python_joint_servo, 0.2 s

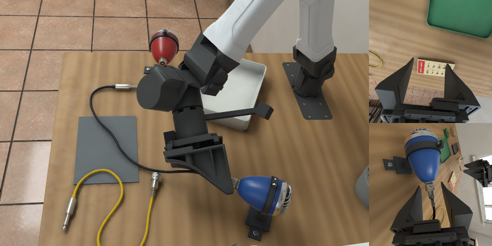R joints 27 22 117 8 32 54, 322 15 74, -13 88 -45, 23 47 85, 48. L joints 0 26 75 80 89 1, 398 294 112, -2 -2 -100, -2 100 -2, 75. Camera 493 394 663, -14 -66 -74, -99 11 9
right.servo_j([0.468, 0.390, 2.043, 0.146, 0.567, 0.939])
right.gripper.move(0.048)
left.servo_j([0.004, 0.445, 1.315, 1.398, 1.546, 0.019])
left.gripper.move(0.075)

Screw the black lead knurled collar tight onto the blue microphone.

right.servo_j([0.449, 0.390, 2.206, -0.280, 0.458, 1.065])
